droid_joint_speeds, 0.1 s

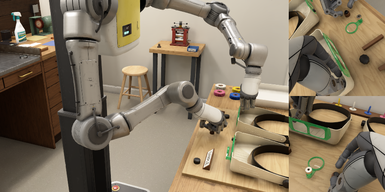R joints 7 21 -54 116 -5 -65 72, 469 -1 894, 0 42 -91, 100 1 0, 9, tips 17 33 122, 18 69 124, 7 47 80, -11 43 72. L joints 58 50 -79 104 79 -55 -26, 572 167 928, 0 29 -96, 0 96 29, 0, tips 17 -39 134, 18 -62 136, 7 -48 80, -11 -43 71. Torso joints 880. Base. Camera 571 -1009 1466, -33 85 -40, 93 36 0

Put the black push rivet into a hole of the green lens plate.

[0.01, 0.00, 0.01, -0.02, 0.01, 0.02, 0.00, 0.92, 0.000, 0.000, 0.000, 0.000, 0.000, 0.000, 0.000, 0.000, 0.000, 0.000, 0.000, 0.000, 0.00, 0.00, 0.00, -0.01, 0.00, 0.00, -0.01, 1.00, 0.000, 0.000, 0.000, 0.000, 0.000, 0.000, 0.000, 0.000, 0.000, 0.000, 0.000, 0.000, 0.000, 0.000, 0.000, 0.00]
